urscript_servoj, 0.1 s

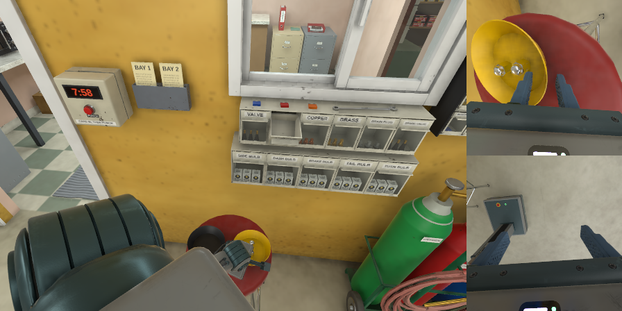R joints 24 116 107 121 -105 16, 353 -531 1421, 0 0 -100, 0 -100 0, 110. L joints -16 16 99 3 -63 -56, 405 378 708, 35 18 -92, -82 -42 -39, 35. Torso joints 852. Camera 105 66 1573, 48 61 -63, 78 -62 0
servoj([0.4141, 2.0252, 1.8712, 2.1197, -1.8399, 0.2795]) # right
rq_move(0) # right
servoj([-0.2865, 0.2779, 1.7283, 0.0524, -1.0922, -0.9845]) # left
rq_move(173) # left
set_torso([0.852])

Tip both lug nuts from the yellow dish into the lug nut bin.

servoj([-0.2877, 0.2730, 1.7262, 0.0389, -1.0852, -0.9831]) # left
rq_move(254) # left
